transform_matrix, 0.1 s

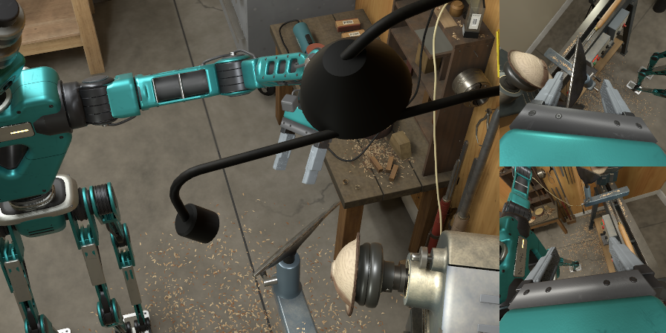R 343 -88 1315, 3 79 -61, 100 -7 -4, 94. L 375 574 1220, 50 -41 -76, -83 -48 -29, 71. Camera 1223 304 2279, -63 14 -76, 24 97 -3
right matrix: 0.071 0.997 0.027 0.343 0.611 -0.065 0.789 -0.088 0.789 -0.040 -0.614 1.315; gripper: 0.094
left matrix: 0.245 -0.828 0.504 0.375 -0.773 -0.481 -0.413 0.574 0.585 -0.289 -0.758 1.220; gripper: 0.071

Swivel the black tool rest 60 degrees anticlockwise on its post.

left matrix: 0.278 -0.814 0.511 0.379 -0.807 -0.486 -0.335 0.608 0.521 -0.319 -0.792 1.199
